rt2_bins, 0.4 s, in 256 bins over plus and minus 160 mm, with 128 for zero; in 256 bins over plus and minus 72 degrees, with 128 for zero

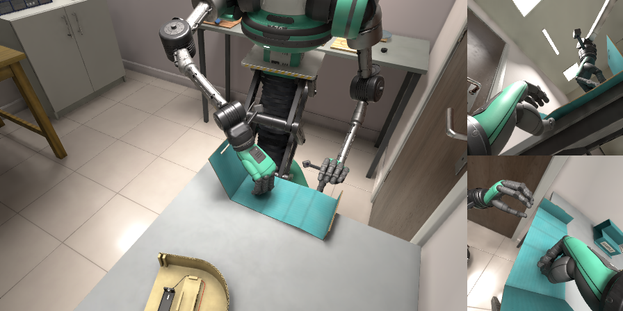R 516 108 816, -4 -5 -100, 25 97 -6, 0, tips 12 43 122, 23 47 125, 4 53 124, -13 51 122, -27 53 109. L 432 264 802, 99 -12 5, 5 2 -100, 35, tips 15 -22 124, 21 -71 125, 4 -72 125, -13 -72 122, -28 -74 109. Base. Camera 1034 248 1405, -68 -29 -67, -40 92 1

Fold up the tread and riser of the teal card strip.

0 128 128 128 128 128 128 254 128 128 128 128 128 128 128 128 128 128 128 128 128 128 128 133 184 129 127 128 139 162 128 128 128 128 128 128 128 128 128 128 128 128 128 128 128 128 128 128
